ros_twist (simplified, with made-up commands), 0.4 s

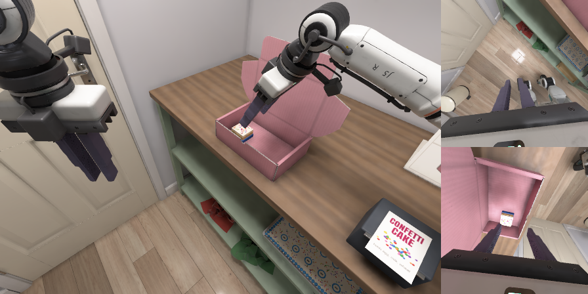R 598 -92 1003, 30 29 -91, -72 70 -2, 72. L 378 219 1038, 0 0 -100, 0 -100 0, 22. Base. Head 0 46. Camera 151 0 1340, 70 0 -72, 0 -100 0

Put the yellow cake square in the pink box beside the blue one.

right_twist: {linear: {x: -0.244, y: -0.134, z: 0.076}, angular: {x: -0.08, y: 0.02, z: 0.37}}
right_gripper: {position: 0.078}
left_twist: {linear: {x: 0.000, y: 0.000, z: 0.000}, angular: {x: 0.00, y: 0.00, z: 0.00}}
left_gripper: {position: 0.022}
cmd_vel: {linear: {x: 0.000, y: 0.000}, angular: {z: 0.000}}
head: {pan: 0.00, tilt: 0.00}
